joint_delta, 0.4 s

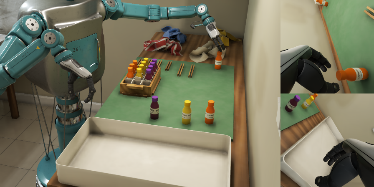R joints 42 60 -13 132 55 -95 17, 463 -327 1001, 9 -24 -97, 94 35 0, 42, tips 15 18 124, 21 75 126, 4 75 126. L joints 51 70 -24 58 96 -61 -86, 555 630 940, 37 34 -86, -67 74 0, 42, tips 15 -18 124, 21 -76 126, 4 -76 126. Torso joints 261. Base. Camera 1270 -1045 1560, -53 71 -46, 80 60 0

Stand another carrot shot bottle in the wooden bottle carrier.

R500500500500500500500501t500500500i500500500m500500500 L468489506492508528484488t500495500i500507500m500507500 B500500500
